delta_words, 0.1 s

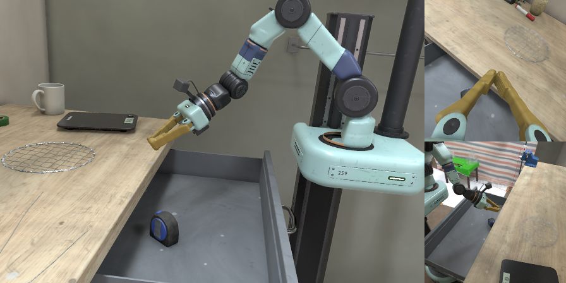R -108 258 774, -75 58 -33, -40 1 92, 0. Camera 473, 2 30 95, 100 -8 0

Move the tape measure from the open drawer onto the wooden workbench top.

R right 2 near 3 cw 1 open 40
